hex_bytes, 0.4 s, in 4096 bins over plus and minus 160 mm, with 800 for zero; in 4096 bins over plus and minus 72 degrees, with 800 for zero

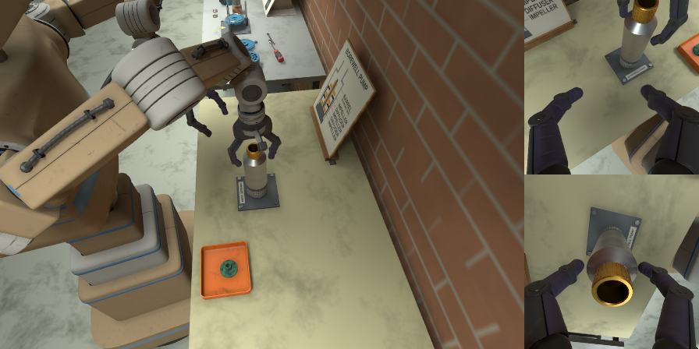R -39 600 520, -1 100 1, -96 0 -27, 72, tips 0 -45 145, 0 43 146. L -147 565 629, 59 76 -26, -40 -1 -92, 76, tips 0 47 145, 0 -46 146. Base. Camera 1443, -3 79 61, 100 3 0

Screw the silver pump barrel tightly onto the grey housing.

7FE8067FE7F28025606F7800800800800800800800800800800800800657800800800800800800800800800
